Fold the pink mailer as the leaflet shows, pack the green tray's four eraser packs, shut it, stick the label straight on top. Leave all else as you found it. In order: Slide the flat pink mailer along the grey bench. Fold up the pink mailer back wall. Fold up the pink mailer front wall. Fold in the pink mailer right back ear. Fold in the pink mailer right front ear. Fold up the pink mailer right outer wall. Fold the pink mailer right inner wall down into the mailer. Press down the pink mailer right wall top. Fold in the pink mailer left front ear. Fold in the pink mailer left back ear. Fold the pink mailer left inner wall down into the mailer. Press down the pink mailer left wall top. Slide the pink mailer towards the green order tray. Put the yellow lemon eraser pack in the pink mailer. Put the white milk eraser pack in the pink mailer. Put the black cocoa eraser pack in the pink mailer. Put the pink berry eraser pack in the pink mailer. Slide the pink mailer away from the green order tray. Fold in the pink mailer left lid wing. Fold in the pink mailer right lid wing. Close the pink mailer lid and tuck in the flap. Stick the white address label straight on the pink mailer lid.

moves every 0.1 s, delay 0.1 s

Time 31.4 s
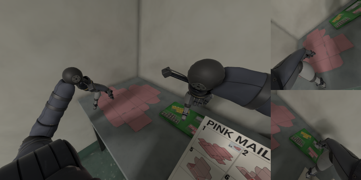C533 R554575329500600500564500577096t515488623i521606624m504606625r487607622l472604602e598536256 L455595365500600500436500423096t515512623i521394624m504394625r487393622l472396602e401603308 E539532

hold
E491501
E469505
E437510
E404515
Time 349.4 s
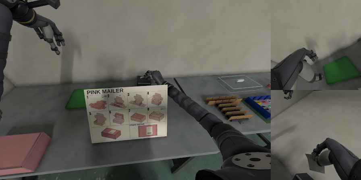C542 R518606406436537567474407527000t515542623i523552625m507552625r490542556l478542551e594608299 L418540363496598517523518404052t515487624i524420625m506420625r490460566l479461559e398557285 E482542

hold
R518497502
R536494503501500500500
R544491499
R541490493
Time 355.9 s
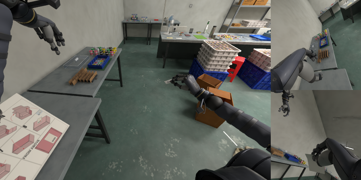C542 R554591370436538567474407527000t514541623i524551624m505552625r490543556l478542551e624589266 L418540363496598517523518404052t515487624i524420625m506420625r490460566l479461559e397557289 E482542

B441500492
B447501492
B454500494
B463500496
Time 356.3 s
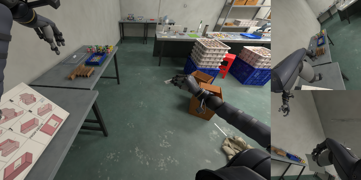C542 R554591370436538567474407527000t514541623i524551624m505552625r490543556l478542551e625589266 L418540363496598518523518404052t515487624i524420625m506420625r490460566l479461559e397557288 E482542

B472500497
B482500497
hold
B499500504
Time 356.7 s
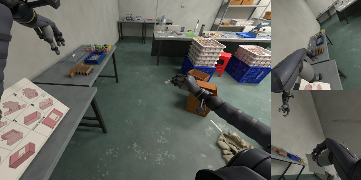C542 R554591370436537567474407527000t514541623i524551624m505552625r490543556l478542551e625590264 L418540363496598518523518404052t515487624i524420625m506420625r490460566l479461559e398557287 E482542

B500500511
B499500521
L498499497 B498500530
R498499498 B497500539
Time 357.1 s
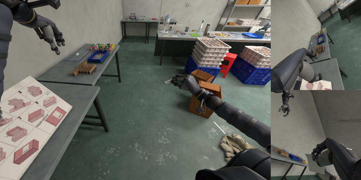C542 R554592370436538567474407527000t514541623i524551624m505552625r490543556l478542551e626589261 L418540363496598517523518404052t515487624i524420625m506420625r490460566l479461559e399557286 E482542

R498500500 B496500546
B496500553
L499500500 B495500559
B495500565
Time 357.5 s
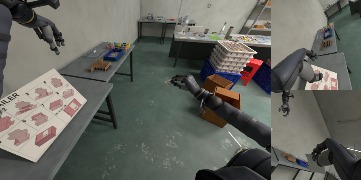C542 R554592370436538567474407527000t514541623i524551624m505552625r490543556l478542551e626590260 L417540363496598517523518404052t515487624i524420625m506420625r490460566l479461559e400557288 E482542

R499499499 B494500570
L499499499 B494500575
B494500579
B494500581
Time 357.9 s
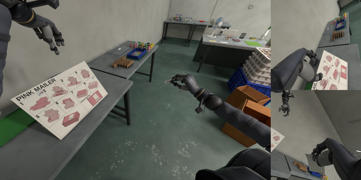C542 R554592370436538567474407527000t514541623i524551624m505552625r490543556l478542551e627590259 L417540363496598517523518404052t515487624i524420625m506420625r490460566l479461559e400557289 E482542

R499499500 L500500499 B494500583
B494500584
B493500584
B493500582
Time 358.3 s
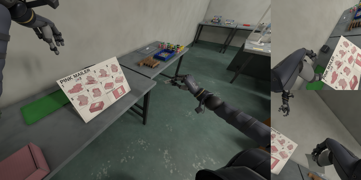C542 R553591370436538567474407527000t514541623i524551624m505552625r490543556l478542551e627590259 L417540363496598517523518404052t515487624i524420625m506420625r490460566l479461559e400557289 E482542

B494500580
B494500577
B494500573
Rt502516494i497490496 B495500568
